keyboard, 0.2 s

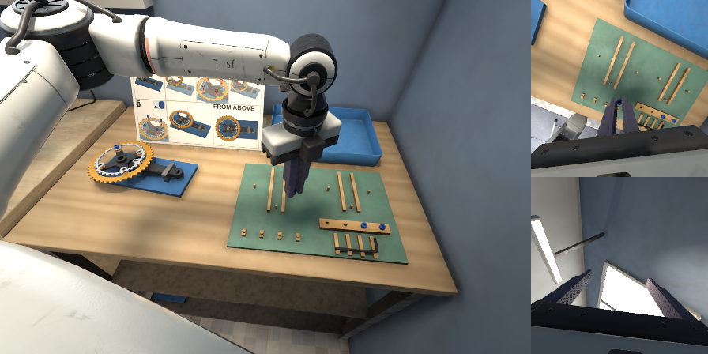R 134 -524 206, -41 -32 85, 15 90 41, 128. L 61 383 312, 1 100 1, 90 -1 43, 12. Base. Head 22 48. Camera 1359, 0 74 67, 100 0 0

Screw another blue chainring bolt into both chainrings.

L> a45 w12 q7 x5
